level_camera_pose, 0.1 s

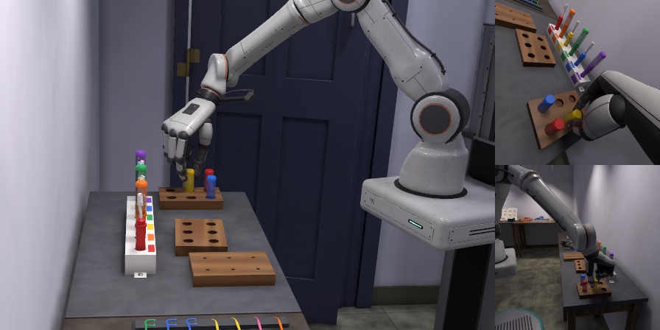R -121 515 1675, 0 100 0, -66 0 -75, 7, tips 22 47 177, 22 88 178, 9 62 105, -14 57 93, -30 55 84. Base. Camera 588, 2 28 96, 100 -6 0
R470629669500600500434500425007t500500500i500500500m500500500r500500500l500500500 B500500500

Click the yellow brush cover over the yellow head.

R470629669500600500434500425000t501514495i502486496m500499495r500500496l501500496
